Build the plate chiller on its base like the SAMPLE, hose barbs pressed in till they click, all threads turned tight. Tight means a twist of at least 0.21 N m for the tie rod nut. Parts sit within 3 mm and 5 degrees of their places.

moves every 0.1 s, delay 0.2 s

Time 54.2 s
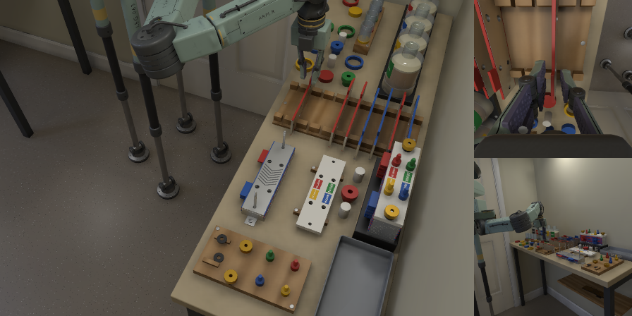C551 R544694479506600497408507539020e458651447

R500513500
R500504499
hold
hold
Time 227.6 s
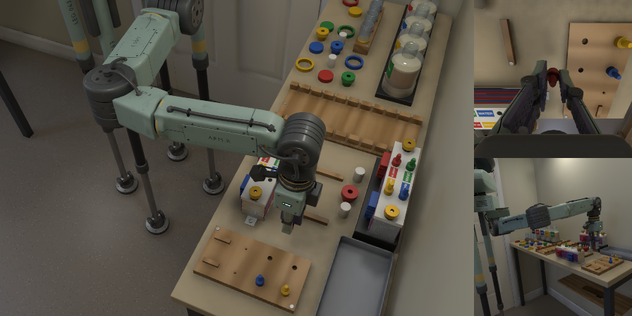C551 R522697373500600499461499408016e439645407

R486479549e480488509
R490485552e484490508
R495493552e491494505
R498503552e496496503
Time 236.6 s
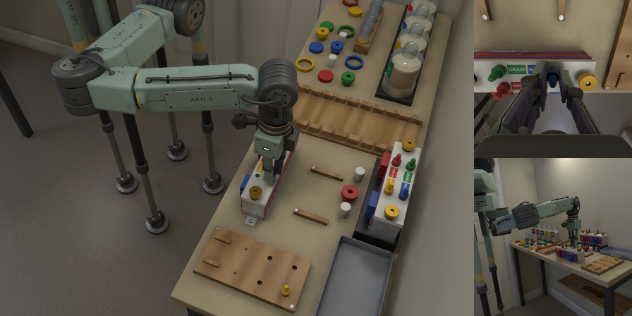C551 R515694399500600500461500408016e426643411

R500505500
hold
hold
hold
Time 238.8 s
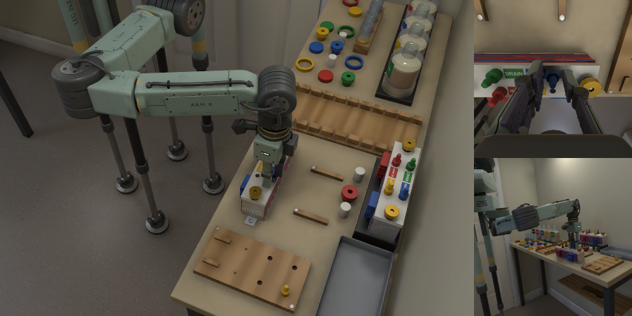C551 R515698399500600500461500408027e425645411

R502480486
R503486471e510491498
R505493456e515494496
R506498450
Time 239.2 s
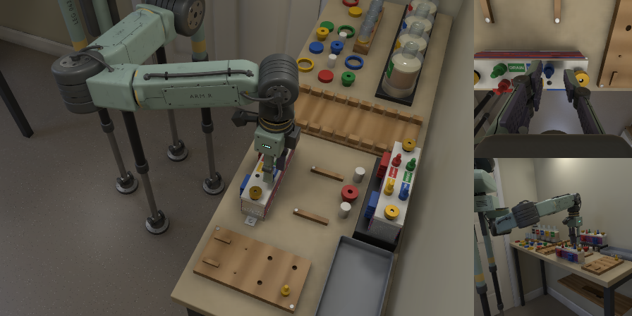C551 R515689396501600500461500408030e427641411

R506502449
R505509450
R504517451e521508493
R504520451e524508493
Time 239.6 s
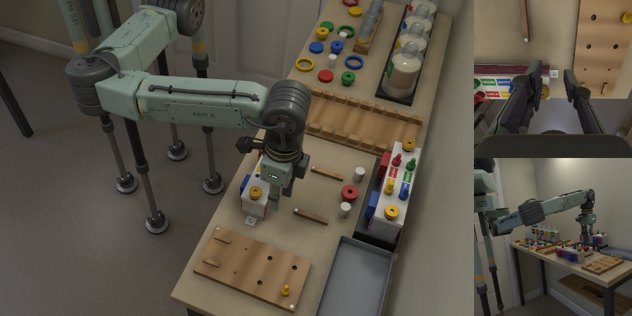C551 R517687376500600501461501408030e434641409

R505519451e529508493
R505518453
R504517457
R503517470
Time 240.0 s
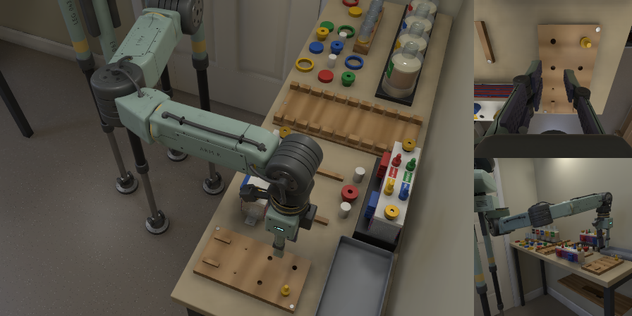C551 R519695354500600502461502408030e446645405

R502516484
R501510493
hold
hold
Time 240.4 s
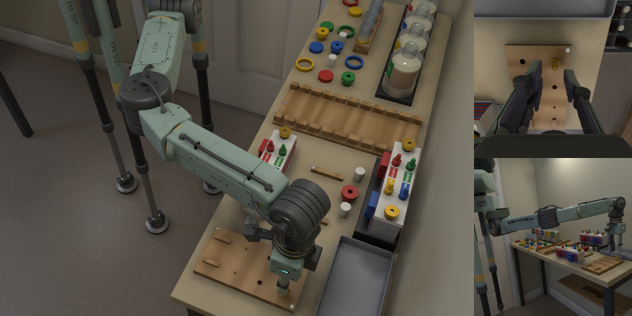C551 R520702341500600501461501408030e456649404

hold
R500506500
R500512501
R500515501
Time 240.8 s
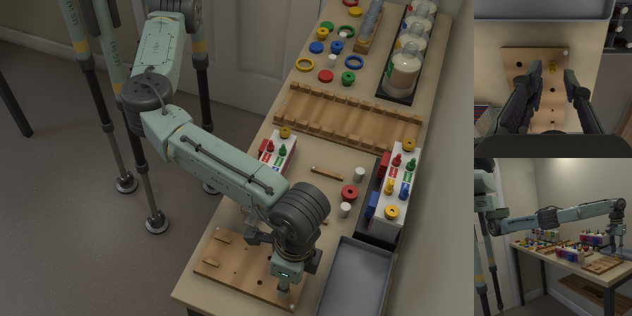C551 R520702340500600500461500408030e456649404

R500513500
R500512500
R500510500
R500506500e501499499
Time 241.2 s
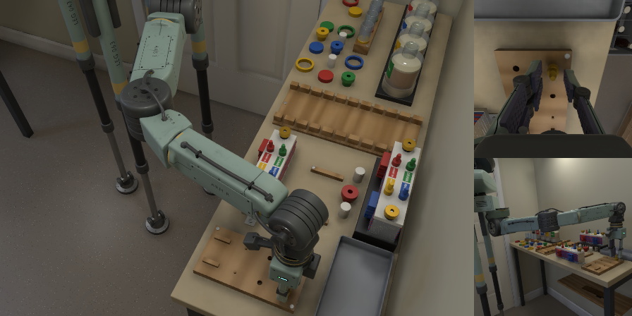C551 R520708341500600500461500408030e456653404

R500503500
hold
hold
R500500499499500501470
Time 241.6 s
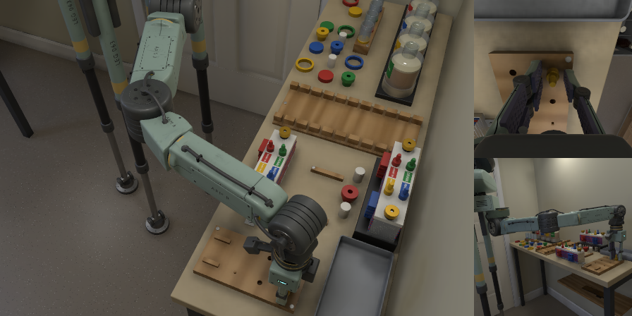C551 R520711341500600500461500408030e455653404

hold
R500499500500500500500
hold
R500500500
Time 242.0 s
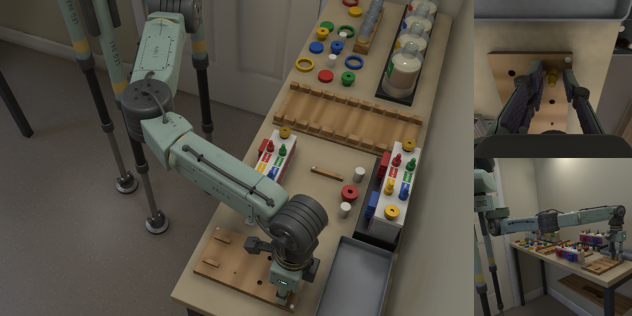C551 R520711340499600499461499408025e456653404

hold
hold
hold
R500499501
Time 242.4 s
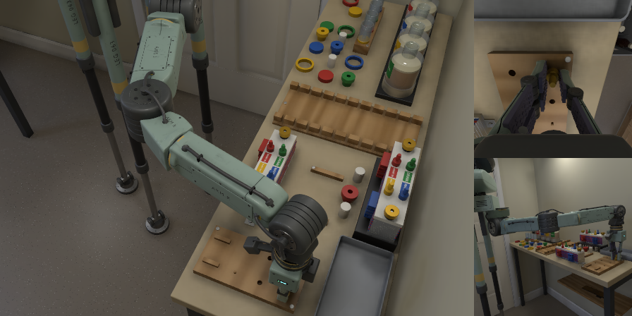C551 R520711340500600500461500408016e455653404

R499491502
R498482506
R496478519
R493477531
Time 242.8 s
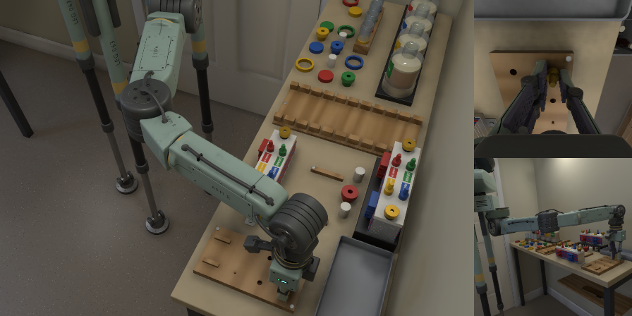C551 R520710341500600500461500408016e455652404

R490475539e467485506
R487474543e466483508
R485473544e468486509
R484474544e470487510
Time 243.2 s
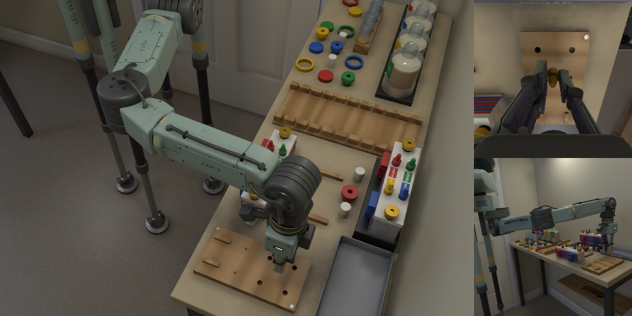C551 R517699353500600499461499408016e444647405

R483476545e469488512
R483479545e472489512
R488486549e476492511
R494494551502500500500e482495509
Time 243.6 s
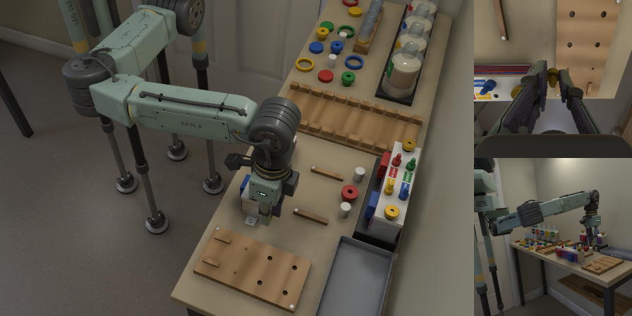C551 R511688372500600499461499408016e430641410

R498506549e487501506
R499515544e490504504
R500520530
R501521515
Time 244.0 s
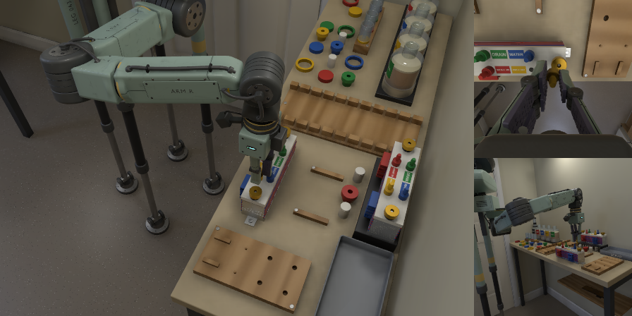C551 R508685394500600499461499408016e421639415

R501517505
R500509501
R500505500
R500504500
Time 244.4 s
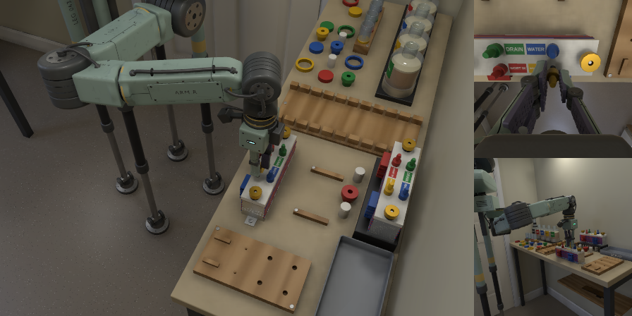C551 R508693402500600500461500408016e419642415

R500505500
R500505500
hold
hold
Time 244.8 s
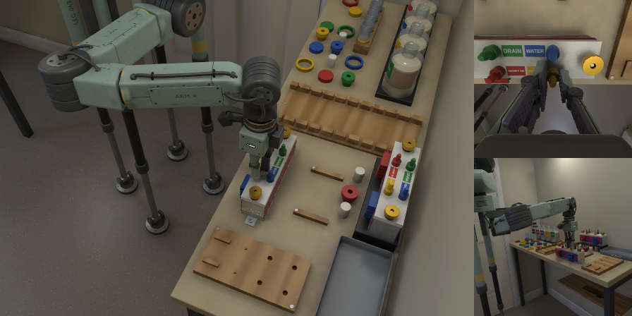C551 R508696402500600500461500408016e419644415

R500500500
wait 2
R500502500
R500505500
R500506500
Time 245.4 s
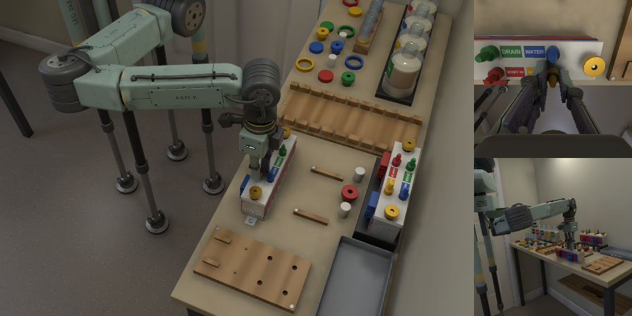C551 R508696402500600500461500408016e419644415

R500507500
R500509500
R500511500
hold
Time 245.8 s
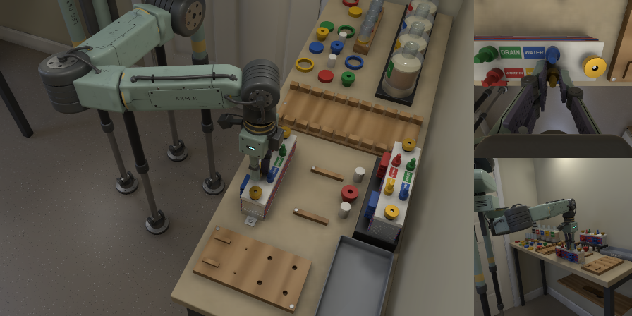C551 R508697402500600500461500408016e418645415

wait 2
R500506500
R500502500501500501511
hold
R500501500
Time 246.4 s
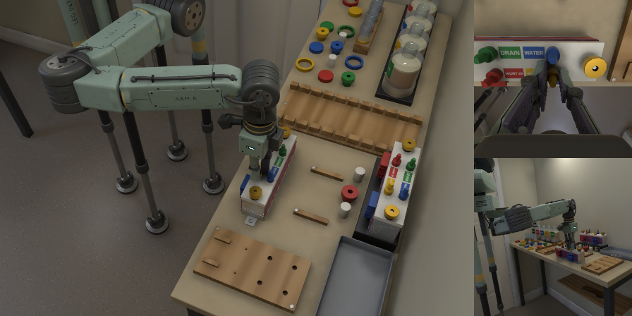C551 R508697402500600499461500408016e418645415

hold
R500498500
R500490500e498491502
R500481500
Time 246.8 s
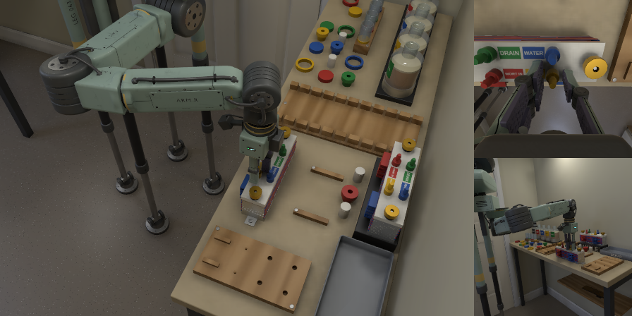C551 R508698402500600500461500408027e419645414

R500474500
R498472501500500500523
R491470504
R482468507e486486511
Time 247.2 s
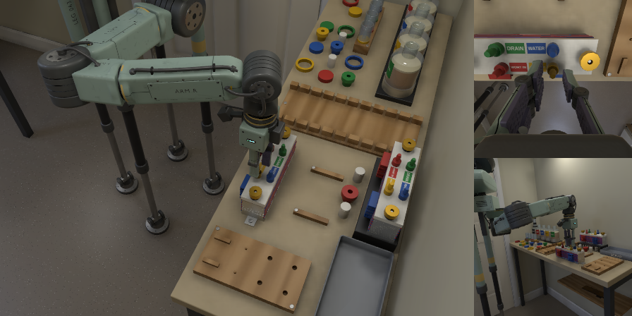C551 R508690402500600500461500408027e419641415

R477470509e481487514
R475471510e478479520
R479478509e482475521
R485484507e487482516
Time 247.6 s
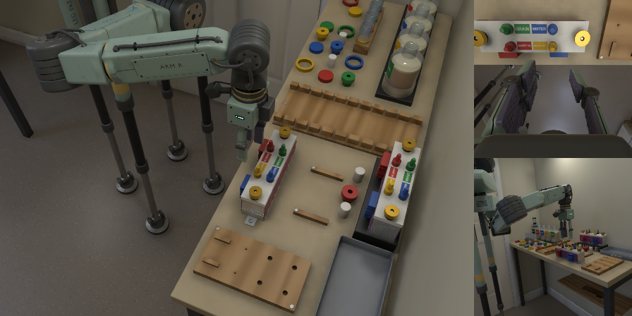C551 R501677405500600500461500408050e414635419

R492492503
hold
hold
R500500500
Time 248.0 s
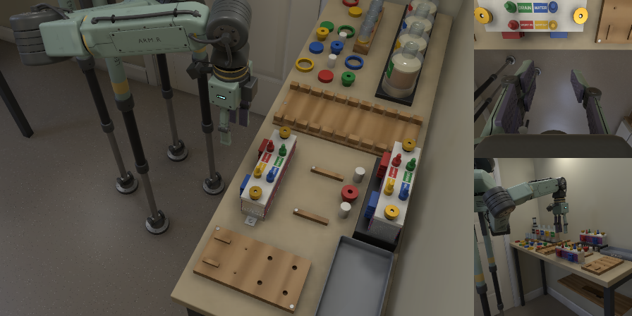C551 R494669408500600500461500408050e408628426

hold
hold
hold
hold
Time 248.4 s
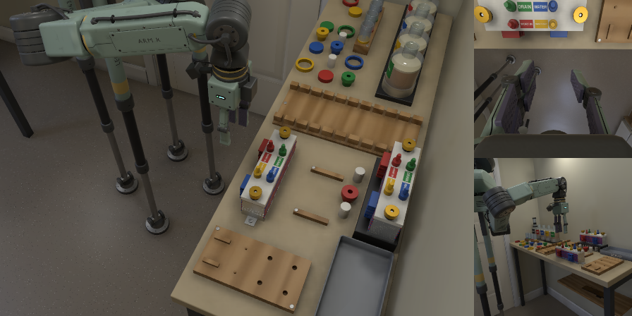C551 R494669408500600500461500408050e408628426

hold
hold
hold
hold
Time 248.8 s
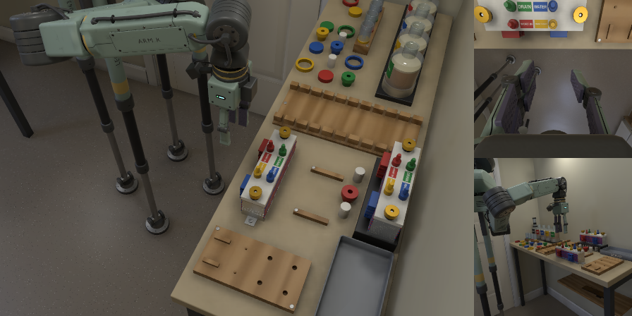C551 R494669408500600500461500408050e408628426

done
